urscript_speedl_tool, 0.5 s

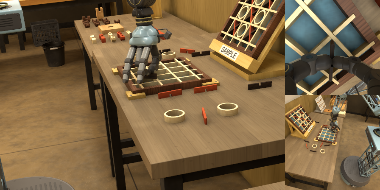R -16 457 1514, 1 99 -11, -54 -8 -84, 0, tips 0 -14 158, 30 108 169, 0 10 160, -30 108 169. Camera 508, -3 34 94, 100 9 0

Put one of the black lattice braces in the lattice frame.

speedl(in_tool([-0.005, -0.001, 0.013, 0.00, 0.00, 0.00]), a=5)
rq_move(255)
set_thumb([0.000, 0.000, 0.000])
set_index([0.000, 0.000, 0.000])
set_middle([0.000, 0.000, 0.000])
set_ring([0.000, 0.000, 0.000])
